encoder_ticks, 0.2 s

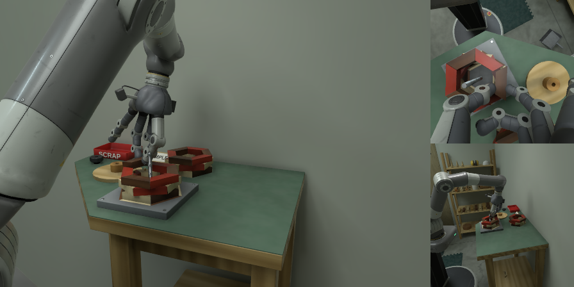R joints 26 31 65 90 -50 105 -71, 503 200 95, -26 5 -96, 21 98 0, 19, tips 0 -25 176, 30 126 155, 0 17 178, -30 -25 119. Torso joints 588. Camera -17 -447 336, 76 60 -25, 62 -78 1
2342,2404,2782,3069,1484,3239,1242,19,0,-25,176,30,126,155,0,17,178,-30,-25,119,588

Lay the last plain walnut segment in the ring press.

2351,2403,2783,3079,1488,3229,1242,4,0,-16,172,30,127,156,0,4,173,-30,-25,119,588
